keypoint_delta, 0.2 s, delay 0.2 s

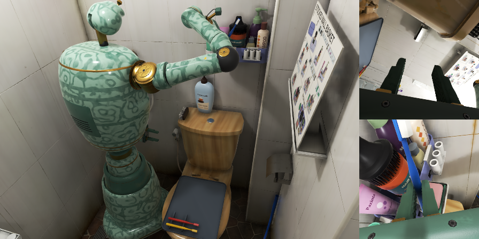R 195 413 1170, 79 57 23, 14 20 -97, 11. L -220 1013 1200, 91 -1 -42, 11 -96 24, 45. Base. Camera 1228, -4 60 80, 100 7 0

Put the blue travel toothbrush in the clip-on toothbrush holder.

R588511468536430490536422510 L500500500
